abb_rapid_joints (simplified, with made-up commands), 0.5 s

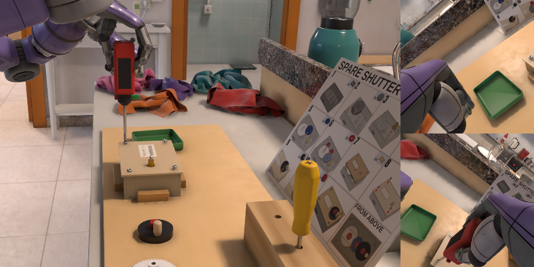R joints 139 7 -84 105 -107 97 -86, 458 107 245, -1 1 -100, 100 3 -1, 35, tips 15 20 124, 20 71 125, 4 71 124, -12 70 121. L joints 63 56 -12 131 53 -99 40, 473 268 150, 1 0 -100, -100 0 -1, 0, tips 21 -44 80, 17 -47 124, 6 -44 74, -10 -40 66. Torso joints 354. Base. Camera 414 -905 445, 19 92 -33, 98 -19 3
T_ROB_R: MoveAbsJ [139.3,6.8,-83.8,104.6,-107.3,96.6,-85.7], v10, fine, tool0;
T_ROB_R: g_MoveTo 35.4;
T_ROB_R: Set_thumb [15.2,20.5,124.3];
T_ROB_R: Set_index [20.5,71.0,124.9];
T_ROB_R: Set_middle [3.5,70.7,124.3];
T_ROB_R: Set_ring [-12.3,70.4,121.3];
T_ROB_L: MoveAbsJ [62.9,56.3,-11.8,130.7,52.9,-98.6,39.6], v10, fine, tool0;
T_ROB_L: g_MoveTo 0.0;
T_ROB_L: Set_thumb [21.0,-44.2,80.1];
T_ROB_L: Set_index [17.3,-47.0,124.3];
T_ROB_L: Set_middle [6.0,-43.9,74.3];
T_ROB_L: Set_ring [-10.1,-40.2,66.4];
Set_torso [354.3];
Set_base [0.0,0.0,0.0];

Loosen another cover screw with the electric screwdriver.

T_ROB_R: MoveAbsJ [138.7,7.0,-84.5,105.1,-107.6,96.3,-85.5], v10, fine, tool0;
T_ROB_R: g_MoveTo 21.0;
T_ROB_R: Set_thumb [19.2,63.5,107.3];
T_ROB_R: Set_index [20.2,48.0,117.8];
T_ROB_R: Set_middle [4.5,58.7,121.3];
T_ROB_R: Set_ring [-12.3,65.4,120.3];
T_ROB_L: MoveAbsJ [63.1,56.2,-12.0,130.5,52.9,-98.6,39.5], v10, fine, tool0;
T_ROB_L: Set_thumb [21.5,-44.0,80.7];
T_ROB_L: Set_index [17.0,-48.2,124.6];
T_ROB_L: Set_middle [6.0,-43.9,74.2];
T_ROB_L: Set_ring [-10.1,-40.2,66.3];
Set_base [-0.2,0.0,0.0];
